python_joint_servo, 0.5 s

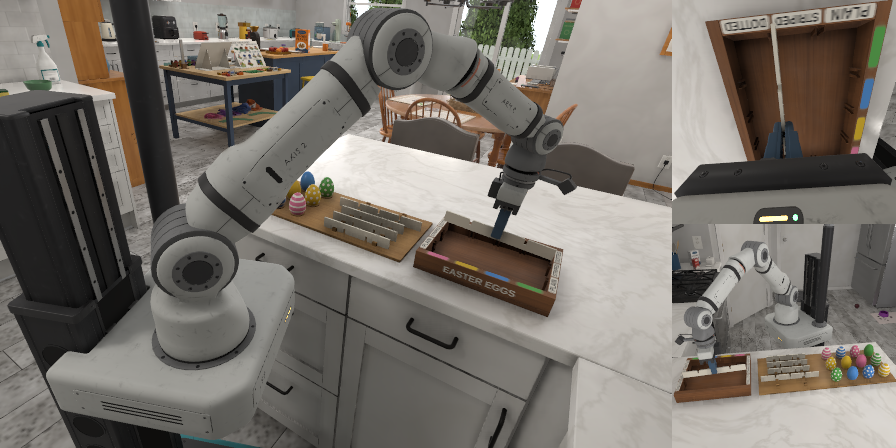R joints -32 41 77 3 65 53, 588 338 77, -6 3 -100, -39 -92 0, 3. Torso joints 508. Base. Camera 322 -434 475, -11 87 -48, 99 16 6
arm.servo_j([-0.552, 0.708, 1.343, 0.058, 1.127, 0.930])
arm.gripper.move(0.003)
torso.move(0.508)
base.move(0.000, 0.000, 0.000)

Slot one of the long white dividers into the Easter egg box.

arm.servo_j([-0.553, 0.717, 1.335, 0.058, 1.126, 0.931])
arm.gripper.move(0.000)
